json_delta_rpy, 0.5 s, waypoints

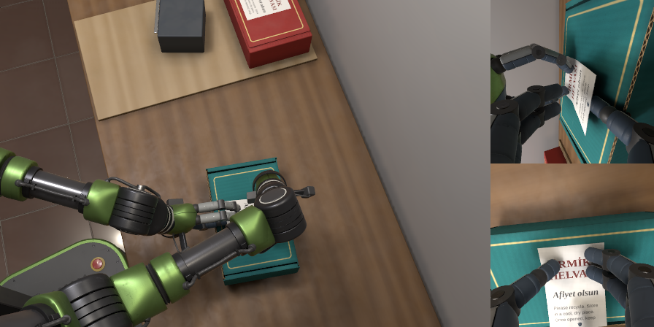R 623 -126 92, 1 -1 -100, -31 -95 1, 28, tips 0 -23 145, 12 22 146, -12 22 147. L 544 -103 109, 87 -26 -42, -40 13 -91, 28, tips 0 26 145, 12 -19 147, -12 -19 147. Base. Camera 433 -381 1208, 16 31 -94, 89 -46 0

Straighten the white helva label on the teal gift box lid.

{"right": {"position": {"x": -1.2, "y": -0.8, "z": -10.9}, "rotation": {"roll": -0.4, "pitch": 0.5, "yaw": -0.1}, "grip": 0.32, "thumb": {"thumb_x": 0.0, "thumb_y": -10.2, "thumb_z": 2.9}, "index": {"index_x": 0.0, "index_y": 4.0, "index_z": 1.0}, "middle": {"middle_x": 0.0, "middle_y": 1.0, "middle_z": 0.0}}, "left": {"position": {"x": -13.6, "y": 4.2, "z": -2.9}, "rotation": {"roll": 0.2, "pitch": 0.5, "yaw": 0.0}, "grip": 0.21, "thumb": {"thumb_x": 0.0, "thumb_y": -2.2, "thumb_z": 0.0}, "index": {"index_x": 0.0, "index_y": 0.2, "index_z": 0.1}, "middle": {"middle_x": 0.0, "middle_y": 0.2, "middle_z": 0.1}}, "base": {"forward": 0.0, "left": 0.1, "turn_left": 0.0}}
